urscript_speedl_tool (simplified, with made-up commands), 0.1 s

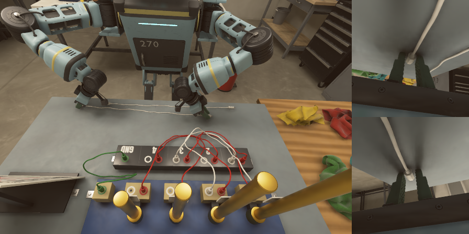R -450 578 551, -64 77 5, -7 0 -100, 20. L 183 578 509, 65 76 -3, 5 0 100, 20. Base. Camera 593, 4 76 64, 100 -5 0

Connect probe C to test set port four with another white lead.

right: speedl(in_tool([0.000, 0.000, 0.000, -0.01, 0.02, 0.02]), a=5)
right: rq_move(254)
left: speedl(in_tool([0.002, 0.000, 0.004, -0.02, -0.01, 0.02]), a=5)
left: rq_move(254)
set_base([0.000, 0.000, 0.00])
